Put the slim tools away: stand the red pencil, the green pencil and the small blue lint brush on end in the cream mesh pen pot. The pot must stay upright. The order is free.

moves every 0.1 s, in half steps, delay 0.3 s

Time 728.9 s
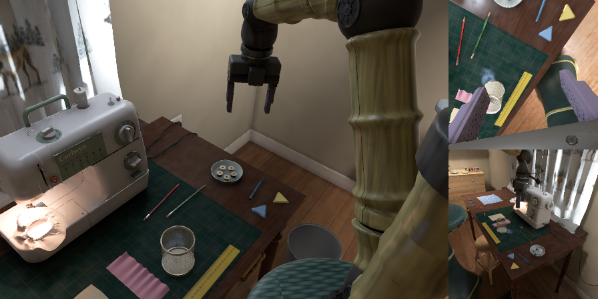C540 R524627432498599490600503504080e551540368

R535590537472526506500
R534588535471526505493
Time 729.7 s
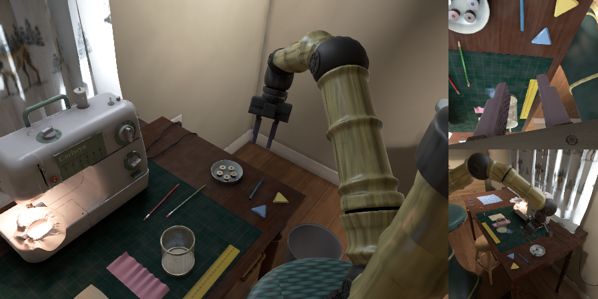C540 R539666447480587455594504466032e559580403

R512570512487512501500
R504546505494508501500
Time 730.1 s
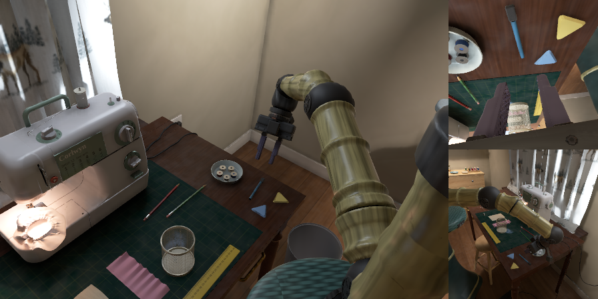C540 R543683451473580446589500455032e562602410

hold
hold
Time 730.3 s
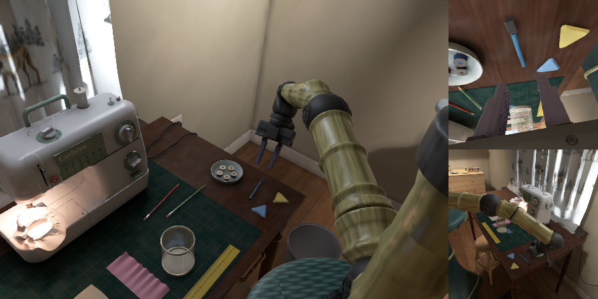C540 R543688451471579446588499452032e563610411

hold
hold
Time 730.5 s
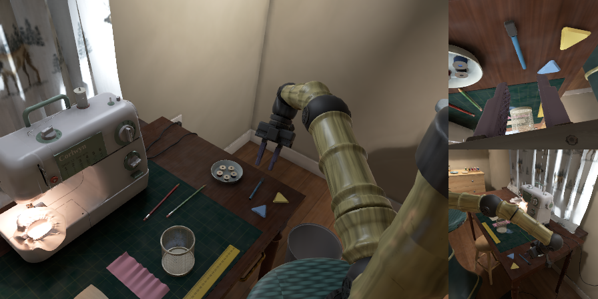C540 R543688451471579446588500453032e563610411

R499510498
R497522499
R496544497
R496558495
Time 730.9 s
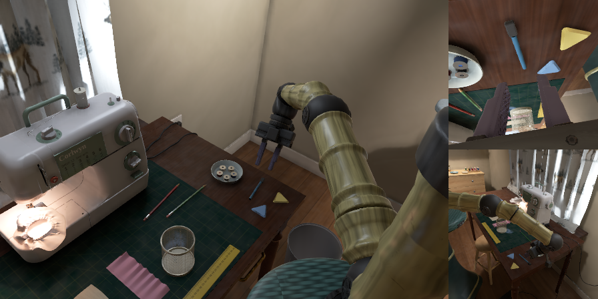C540 R543688451471579446588500453032e563610411

R497558493
R497546493
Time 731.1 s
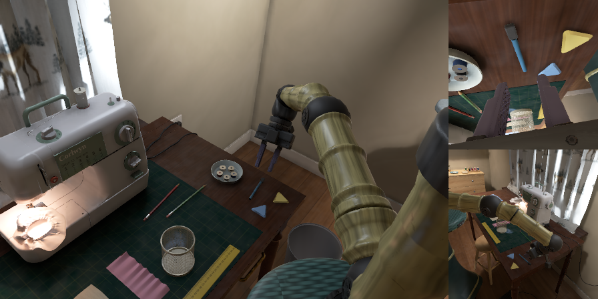C540 R543691451471579446588500453032e563614411

R497532495
R496520497
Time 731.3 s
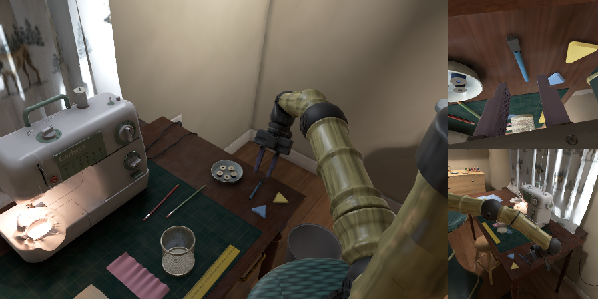C540 R543697451471579446588499453032e563616411

R500510496
hold
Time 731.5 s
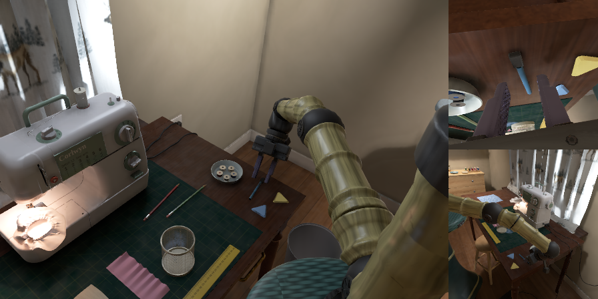C540 R542703450471579446588500453032e562621412

R498498501
R496500502498500501468
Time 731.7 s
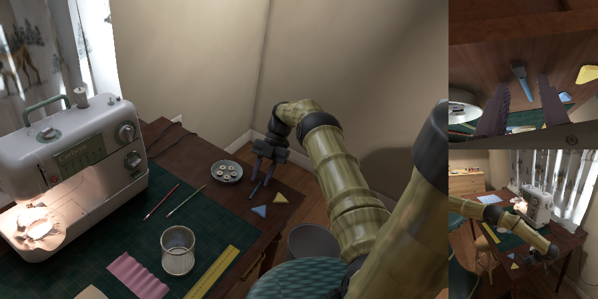C540 R542705450471579446588499452032e563622411

R496500500
hold
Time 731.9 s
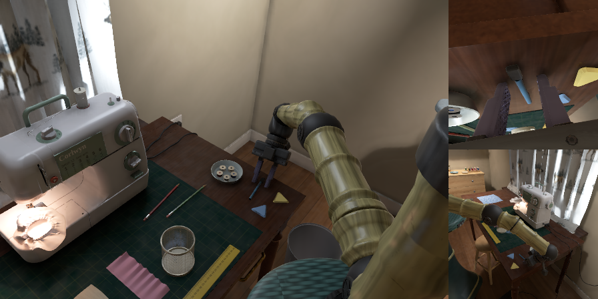C540 R543705449471579446588500452032e563622411

hold
hold
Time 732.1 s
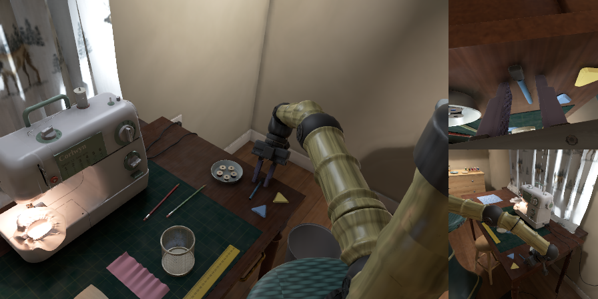C540 R542705450471579445588499452008e562624411

hold
hold
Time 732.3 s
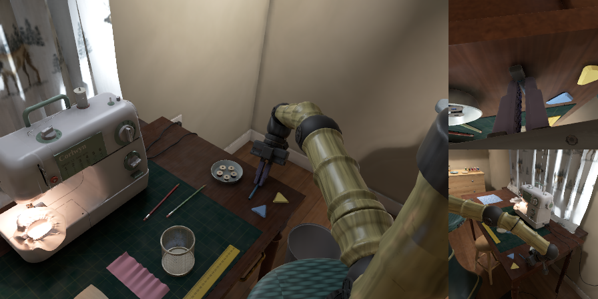C540 R541705449471579445588500453007e562624411

hold
hold
